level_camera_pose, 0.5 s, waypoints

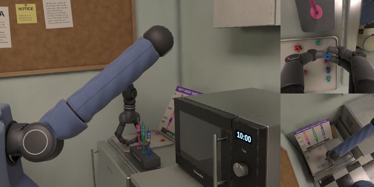R -83 562 1642, -6 100 -2, -97 -6 -24, 6, tips 0 -16 159, 15 8 159, -15 16 160. Base. Camera 597, -1 18 98, 100 5 0
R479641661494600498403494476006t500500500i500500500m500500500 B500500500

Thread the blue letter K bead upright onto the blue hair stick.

R481614656496600498408495462000t500503499m500497499
